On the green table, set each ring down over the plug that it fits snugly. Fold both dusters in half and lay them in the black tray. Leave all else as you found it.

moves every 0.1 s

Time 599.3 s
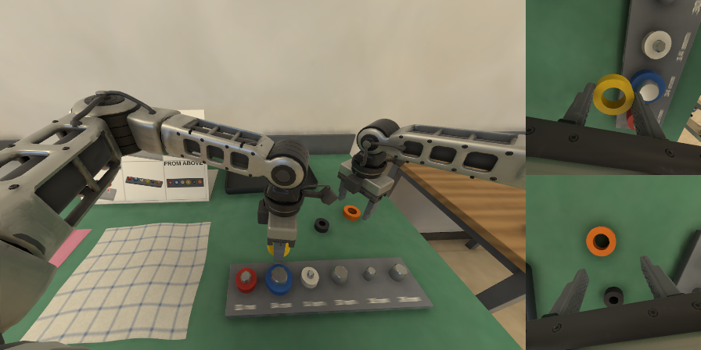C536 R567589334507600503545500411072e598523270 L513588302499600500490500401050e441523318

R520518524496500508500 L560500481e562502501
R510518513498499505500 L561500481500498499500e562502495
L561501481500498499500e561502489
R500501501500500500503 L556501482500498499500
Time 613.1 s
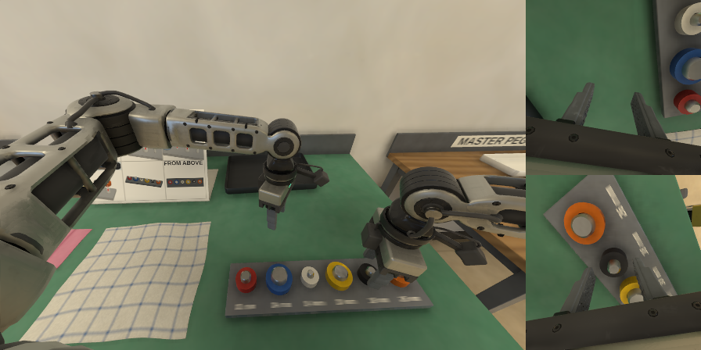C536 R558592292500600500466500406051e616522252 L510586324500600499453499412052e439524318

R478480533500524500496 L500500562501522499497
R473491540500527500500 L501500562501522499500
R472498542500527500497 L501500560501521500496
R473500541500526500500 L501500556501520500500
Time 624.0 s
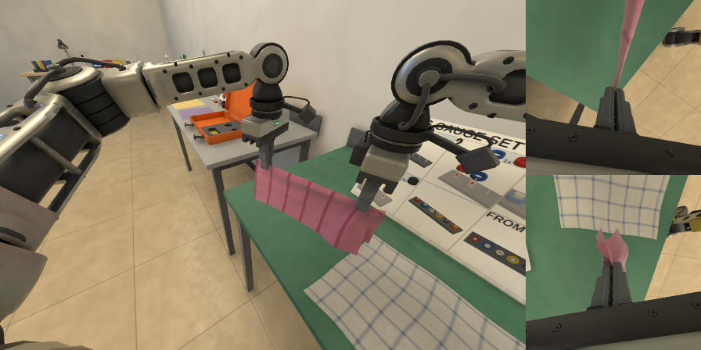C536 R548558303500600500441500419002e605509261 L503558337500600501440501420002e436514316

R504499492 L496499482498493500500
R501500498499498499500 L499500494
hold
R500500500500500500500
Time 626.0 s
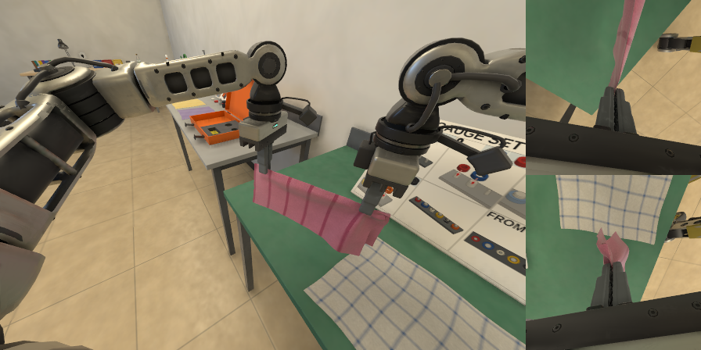C536 R549558302500600500444500417002e606509259 L503558334500600499444500417002e434514316

B488500506
B482500510
B476500514
B469499517
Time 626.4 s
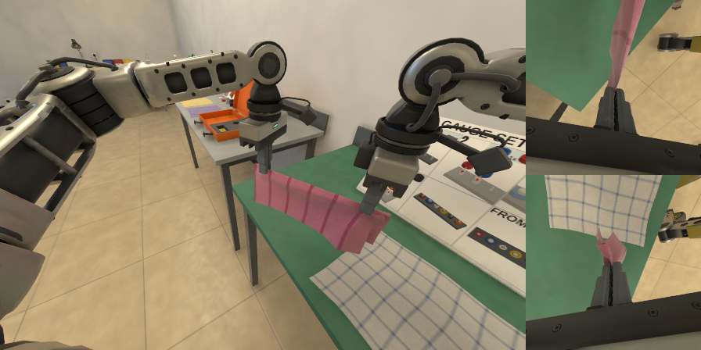C536 R549558302500600500444500417002e607509260 L503558334500600499444500417002e435514318

B463499520
L499499499 B458499523
R499500500 B453499526
L499500500 B448499528
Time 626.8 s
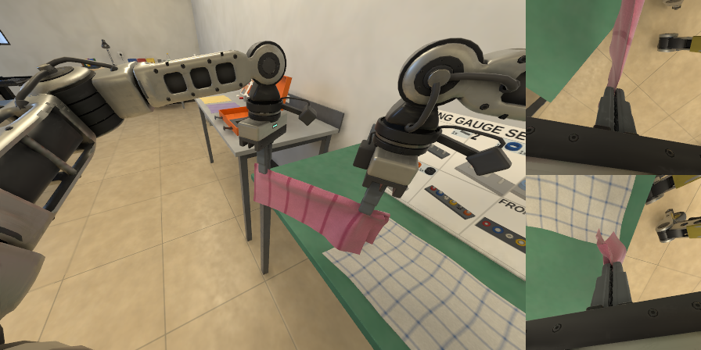C536 R549558302500600500444500417002e608509261 L502558334500600499444500417002e435514319

B444499531
B440498533
B437498535
B434498536
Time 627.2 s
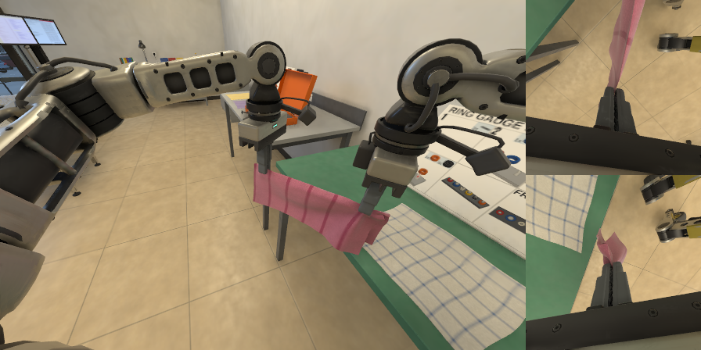C536 R549558302500600500444500417002e608509261 L502558334500600500444500417002e436514320

B432497538
B430497539
B429497539
B429498539
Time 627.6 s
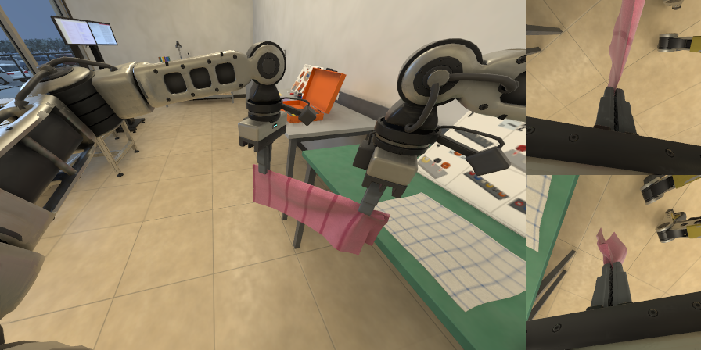C536 R549558302500600500444500417002e608509261 L502558334500600500444500417002e436514321

B429498540
B429497539
B430497538
B432498538
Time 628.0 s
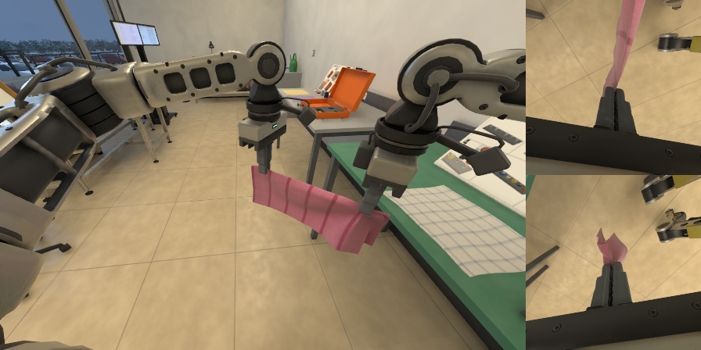C536 R549558302500600500444500417002e608509262 L502558334500600500444500417002e436514321

B435498537
B437498535
B441498532
B445498530
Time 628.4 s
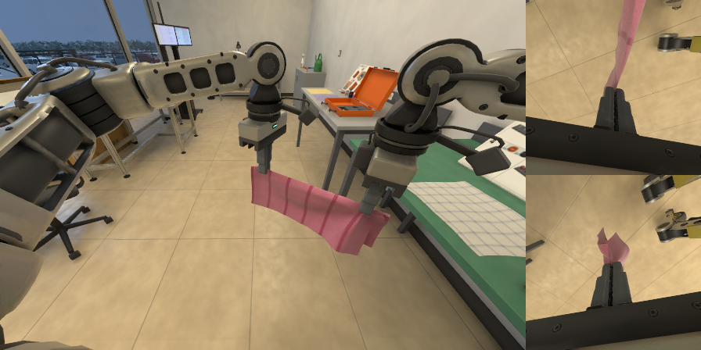C536 R549558302500600500444500417002e608509261 L502558334500600500444500417002e435514320

B449499528
B454499526
B459499523
B464499520
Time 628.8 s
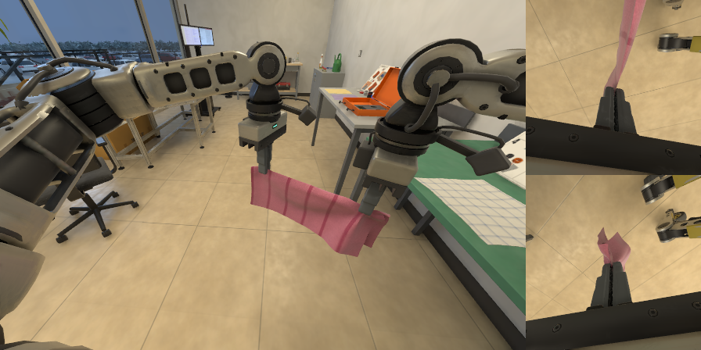C536 R549558302500600500444500417002e607509261 L502558334500600500444500417002e435514318

B470500516
R501500500 B477500513
B483500509
B489500506
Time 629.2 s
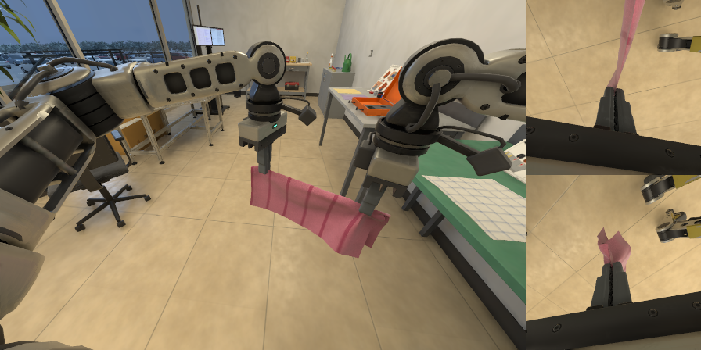C536 R549558302500600500444500417002e607509260 L502558334500600500444500417002e434514317

hold
B502500497
B508500490
B513500483
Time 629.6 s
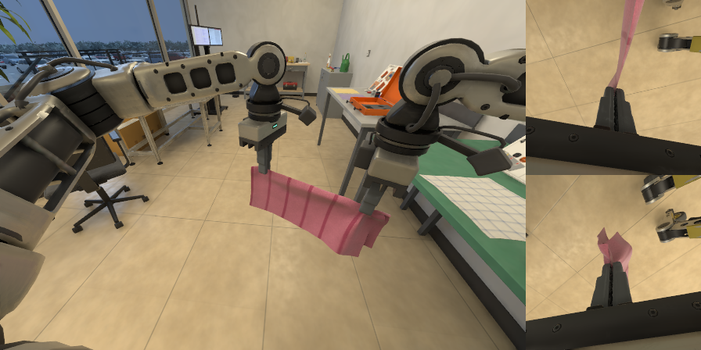C536 R549558302500600500444500417002e606509259 L502558334500600500444500417002e433514315

B518500476
L501500501 B523499468
R501500500 B529499461
B534499455
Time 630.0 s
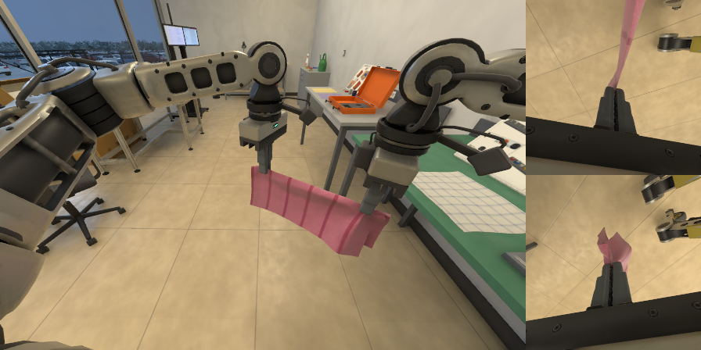C536 R549558302500600500444500417002e605509259 L503558334500600500444500417002e431514313

B538498449
L501500500 B542497444
B546497438
B550497433
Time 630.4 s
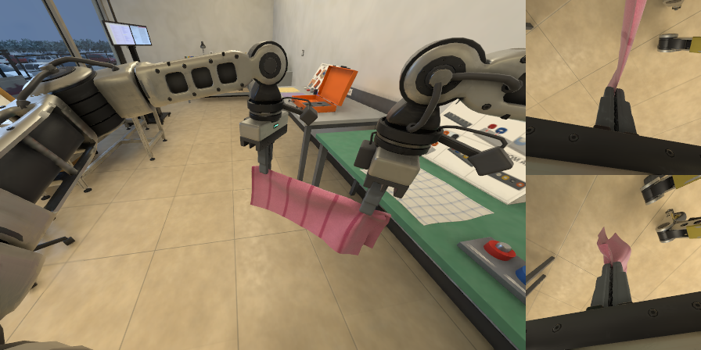C536 R549558302500600500444500417002e604509259 L503558334500600500444500417002e430514312

R501501500 B553497429
B555497426
B557496423
B559495421
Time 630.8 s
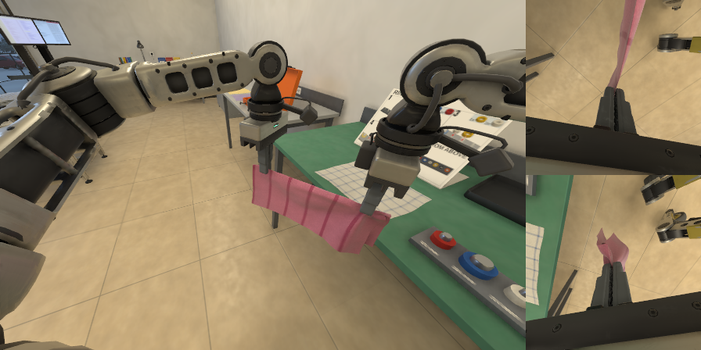C536 R549558302500600500444500417002e604509259 L503558334500600499444500417002e430514311

R501500500500501500500 B561495419
B561495418
B561496418
B561496418
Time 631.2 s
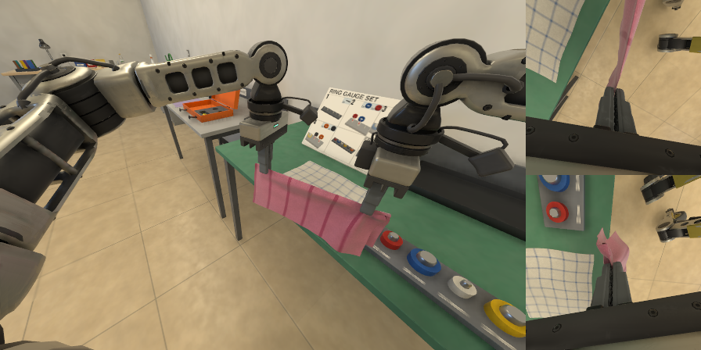C536 R549558302500600500443500418002e604509259 L503558334500600499444500417002e430514311

B560495419
B559495421
B557496424
L500500500 B554497427
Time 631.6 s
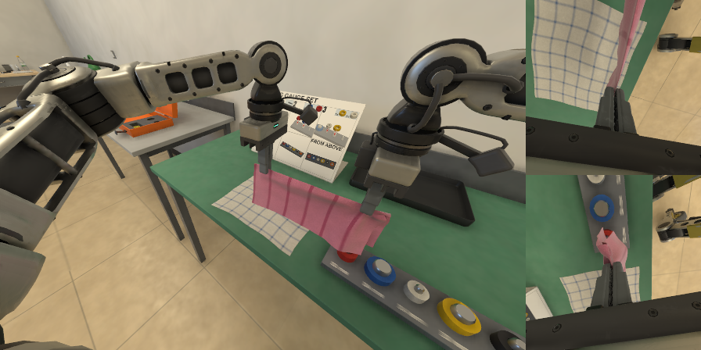C536 R549558302500600500443500418002e604509259 L503558334500600499444500417002e430514311

B551497430
B549497434
B546497439
B541498445
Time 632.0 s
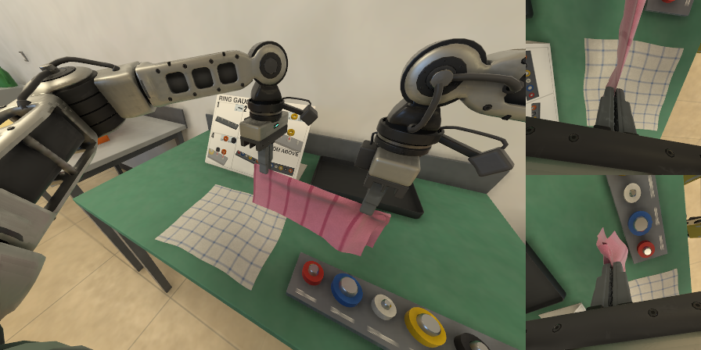C536 R549558302500600500443500418002e605509259 L503558334500600499444499417002e431514312

B537498451
R499499499 L499499499 B532499457
L499500500 B527499463
B522500470
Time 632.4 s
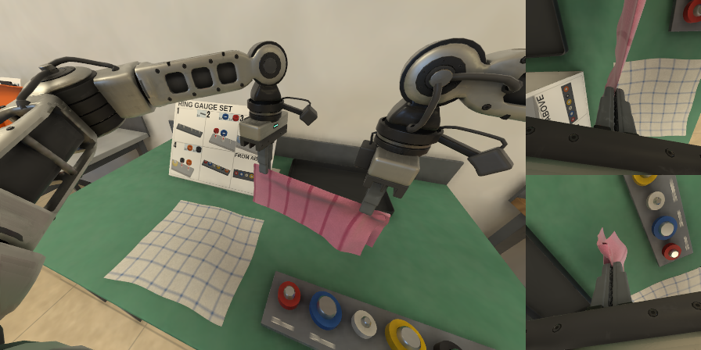C536 R549558302500600500443500418002e606509259 L503558334500600499444500417002e432514314

B517500477
B512500485
R499500500 L499500499 B506500492
Re499495499
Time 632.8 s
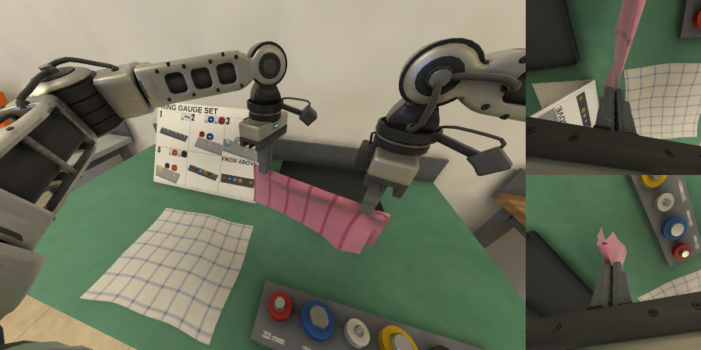C536 R549558302500600500443500418002e606509259 L503558334500600499444500417002e433514316

hold
L499499500
R501500500500499500500
hold
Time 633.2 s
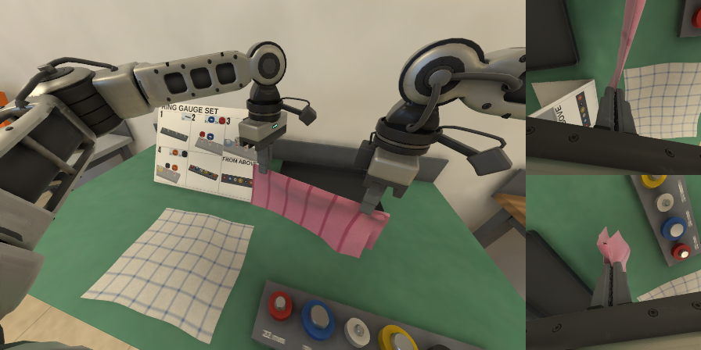C536 R549558302500600500444500417002e606508259 L503558334500600500444500417002e433514316

R500500500
hold
hold
hold
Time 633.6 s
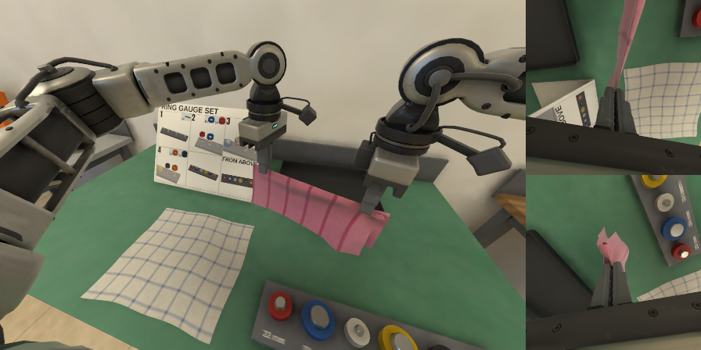C536 R549558302500600500444500417002e606508259 L503558334500600500444500417002e433514316

hold
hold
hold
hold
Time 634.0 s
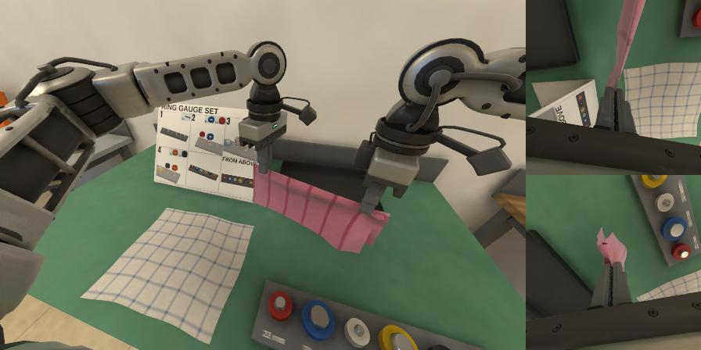C536 R549558302500600500444500417002e606508259 L503558334500600500444500417002e433514316

R510500507504498497500 L508500503507498502500
R521500517508495495500 L516500508514496503500
R531500528512492493500 L524500515519494503500
R537501539516491491500 L528501523521493501500
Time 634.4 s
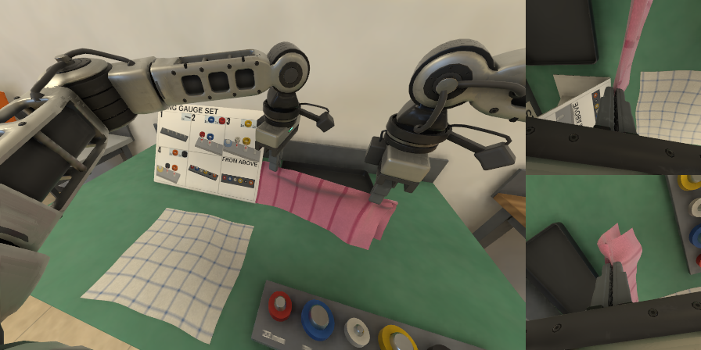C536 R559558312508599514453516413002e608508257 L510558339496598521450516415002e440511316

R538502548518491491500 L529502531522493501500
R536503554518490492500 L528503537522494502500
R533502558517490493500e501507502 L526503541521495504500e536497498
R529502559516491494500e498507506 L523503544519496504500e536499496
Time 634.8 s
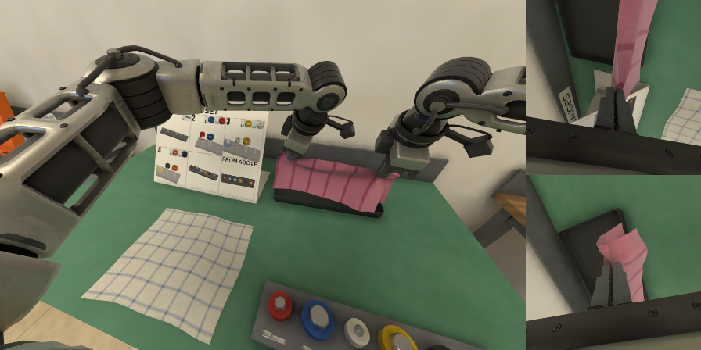C536 R574559335515591540468542415002e610512256 L523559355489586550456540420002e455510316

R526502560516492495500e494510510 L521502546517497501500e530505497
R524503561515493495500 L519504547514498498500e525511498
R521503561514494496500 L517504549513499497500e524513498
R518503559513495496500 L516504551512500496500e524514497
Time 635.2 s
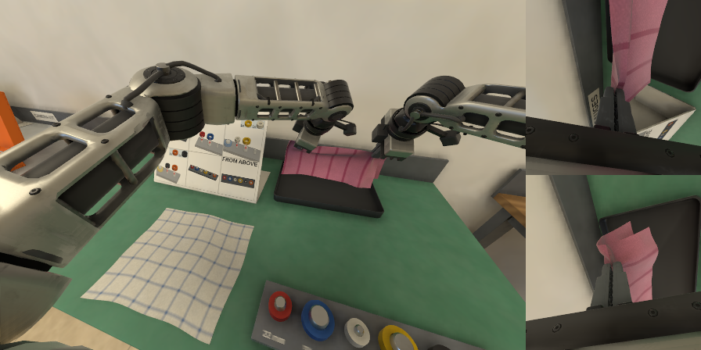C536 R585561361515580558480560423002e606517262 L531560376489574566459557429002e468514315

R517503558513497497500 L516504553512502496500
R515503555513499497500 L514504553511504497500
R512502546511500498500 L511503545509504498500
R508503534508500498500 L508504534507502499500
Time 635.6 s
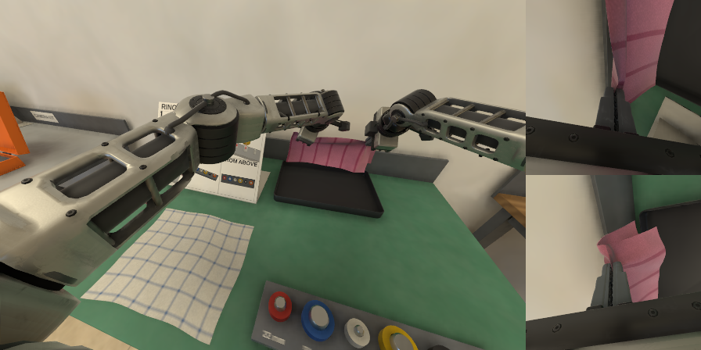C536 R591562383517569570484572433002e595523272 L537562396495565576459568439002e481522311

R504513518 L504515519504501499500
R500526505 L500527505
R497532492498500501500 L496533493498499501500
R495532482494500502500 L495533482494498502500
